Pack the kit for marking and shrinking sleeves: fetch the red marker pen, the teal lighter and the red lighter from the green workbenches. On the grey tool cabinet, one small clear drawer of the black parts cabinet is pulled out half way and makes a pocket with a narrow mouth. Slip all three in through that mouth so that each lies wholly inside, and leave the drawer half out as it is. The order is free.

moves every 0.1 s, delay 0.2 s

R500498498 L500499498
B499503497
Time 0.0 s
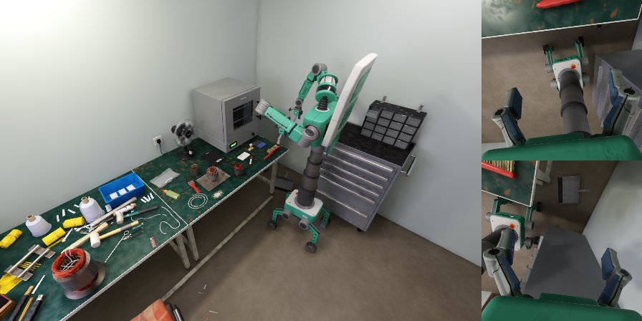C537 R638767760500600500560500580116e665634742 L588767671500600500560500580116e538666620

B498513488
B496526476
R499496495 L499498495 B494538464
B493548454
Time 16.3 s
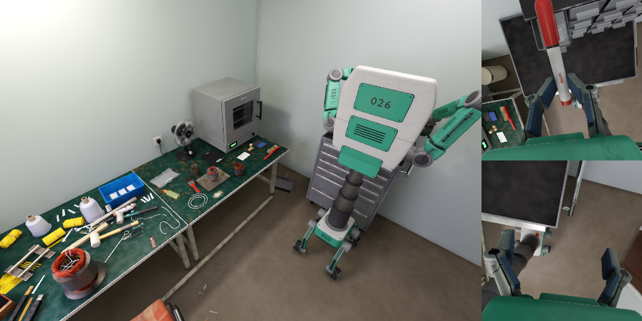C537 R815717585512598513572500431116e796609513 L766675671518597518572500431017e673629674

L502511507487500512500
L501511506487500512500
L501510506487500511500
L502510506488500512500
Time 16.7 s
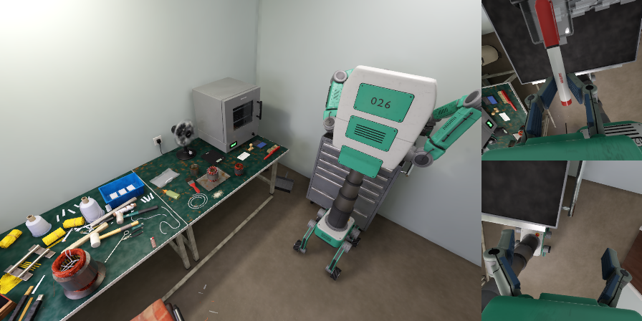C537 R815717585512598513572500431116e795609513 L768680675499600499572500431017e683634677

L502510507488499512500
L503511507489499511500
L504513507490500509500
L505514508494500505500
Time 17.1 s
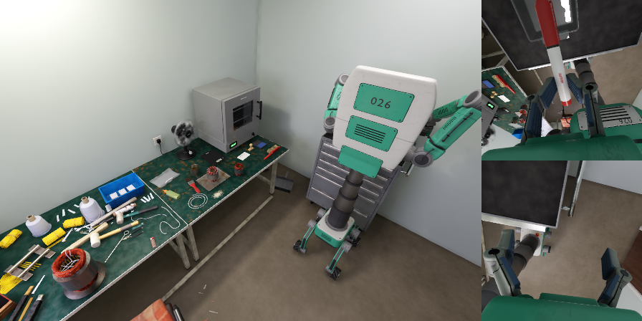C537 R815717585512598513572500431116e795609513 L769684677484597483573500431017e692640678

L507515510497500502500
L509513512
L511512513501500500500
L512512514
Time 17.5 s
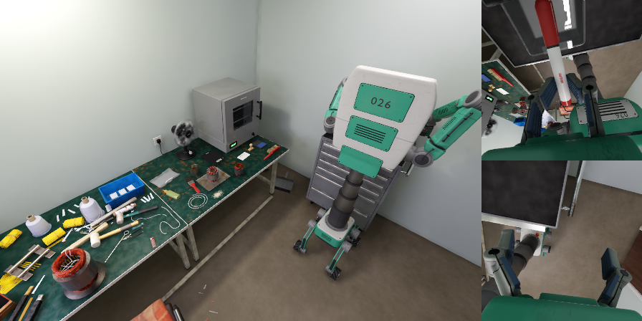C537 R815717585512598513572500431116e795609513 L772691682477594475573500431017e700647679

L513511514501500499500
L512511514
L511510514502500498500
L510509513504500497500
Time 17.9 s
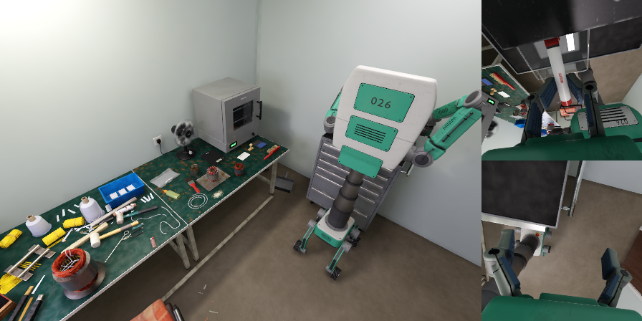C537 R815717585512598513572500431116e795609513 L778696688477594476573500431017e708652678

L510508511505500496500
L507508508506500495500
L504509506508500493500
L501510503510500491500e482489506
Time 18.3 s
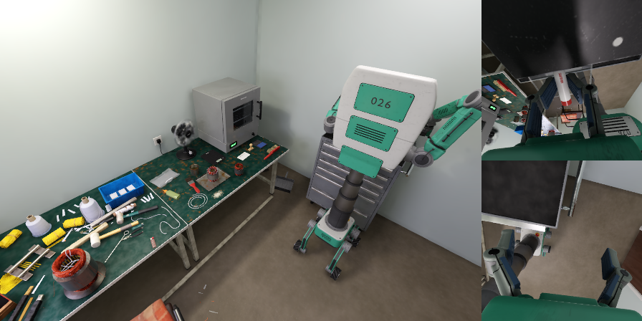C537 R815717585512598513572500431116e795609513 L784701693481596480573500431017e713656677

L498511500511500489500
L496511498511500489500
L496511497511500490500
L497510498509500491500
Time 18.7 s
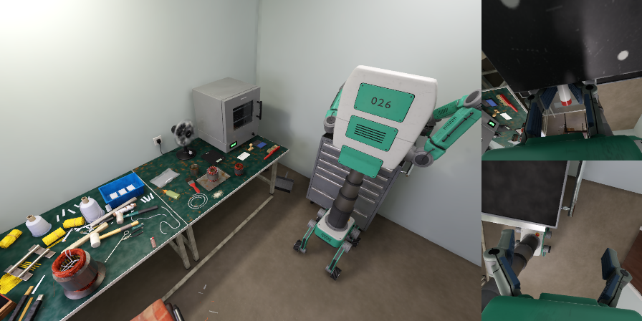C537 R815717585512598513572500431116e795609513 L785706694494600495573500431017e705652680

L498509498508500492500
L498506498506500494500
L498503498504500496500
L499500499
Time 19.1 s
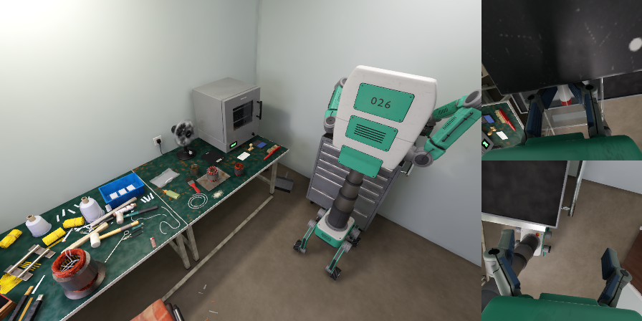C537 R815717585512598513572500431116e795609513 L784711694507599508573500431017e696648683

hold
hold
hold
hold
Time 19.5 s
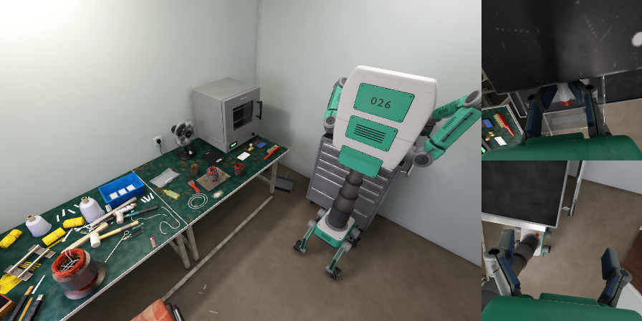C537 R815717585512598513572500431116e795609513 L784712694510599510573500431017e694647683

hold
L499499499500500500510
L499499499500500500504
hold
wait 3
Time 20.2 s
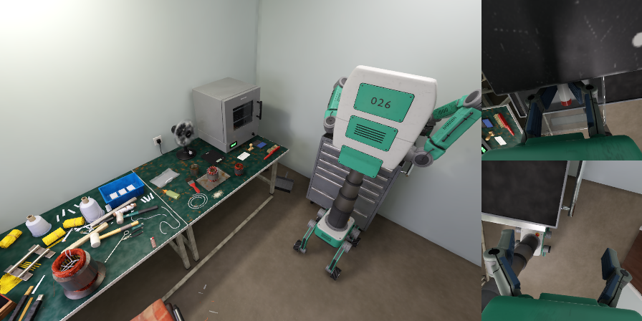C537 R815717585512598513572500431116e795609513 L784712693510599510573500431024e694647683

hold
hold
L499495500
L499488500
L498479499
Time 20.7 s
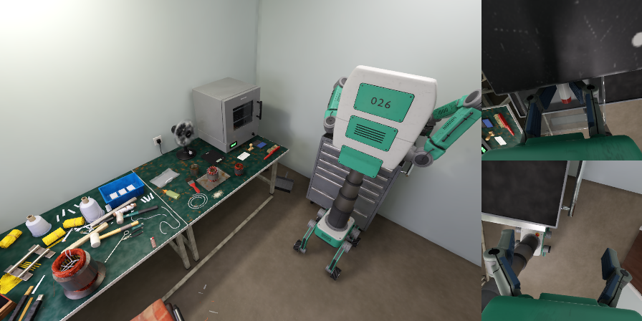C537 R815717585512598513572500431116e795609513 L784712694509599510573500431021e694647683

L498469498
L494463494500500500514
L488461487
L478467478501500500519e482480491
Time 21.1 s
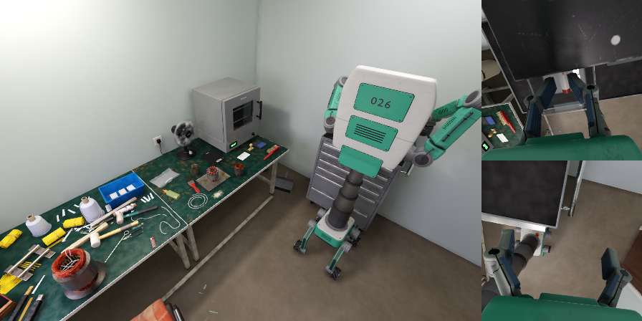C537 R815717585512598513572500431116e795609513 L783700693510599510573500431021e692644681

L469473470e472479492
L464481465e467483495
L462486462500500499500e466486496
L461490461e465487495
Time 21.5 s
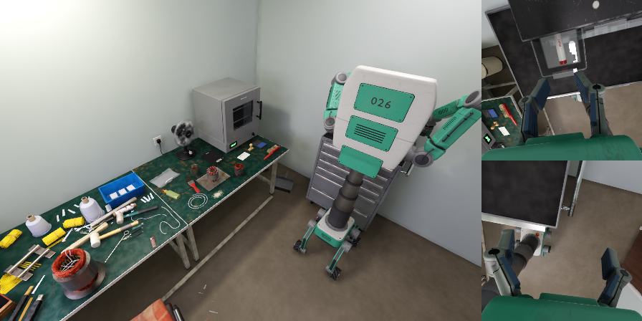C537 R815717585512598513572500431116e795609513 L773689684510599511573500431040e684637678

L460493462501501500500
L461494461
L462495461500500500500
L467496467500500500500
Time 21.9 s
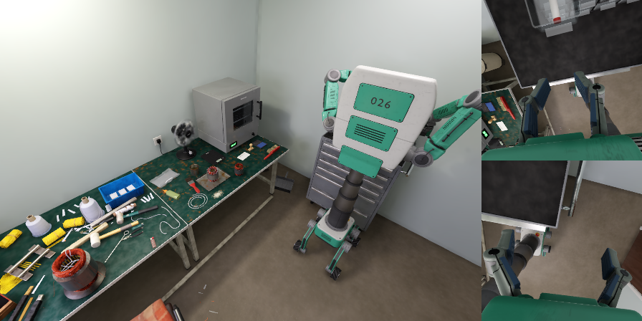C537 R815717585512598513572500431116e796609513 L757686668512599513572500431040e668631676

L475497475
L485498485
L494499493
hold
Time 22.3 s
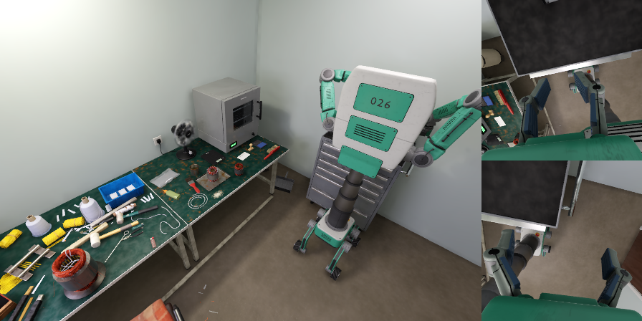C537 R814717585512598513572500431116e796609513 L744685656512598513572500431040e657628674

L500499499500500500500
hold
B499501502
B495503507
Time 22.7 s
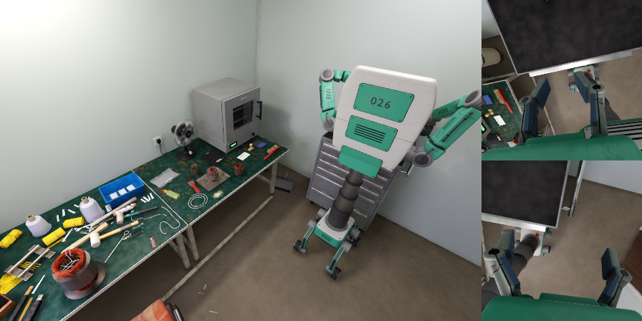C537 R815717585512598513572500431116e796609513 L743685656512598513572500431040e656628674

L499499499 B488508515
B481512524
B475517532
B470520540
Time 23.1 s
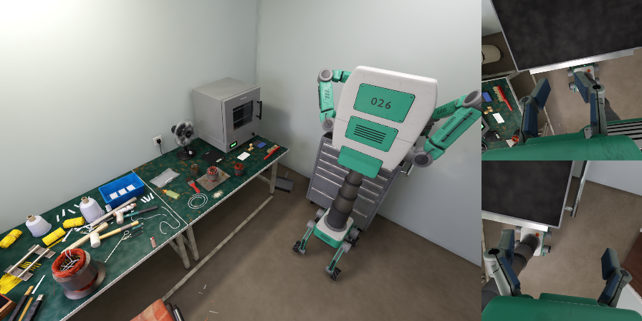C537 R811717587511599513574500433116e794609514 L738685655511598513574501433040e651628672

B464524548
B459526554
B453529560
B449531566
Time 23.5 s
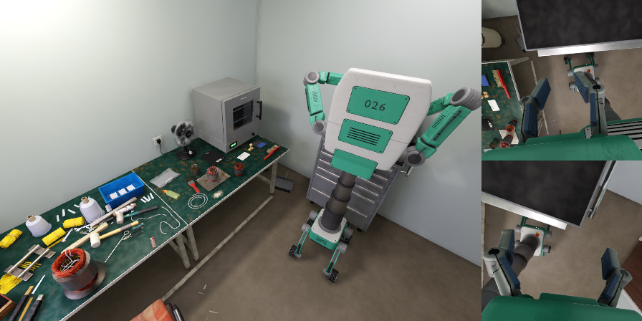C537 R786717597510599514583500444116e780609523 L704685654509598515583500445040e613628656

B446533570
B443535574
B440536577
B438537580
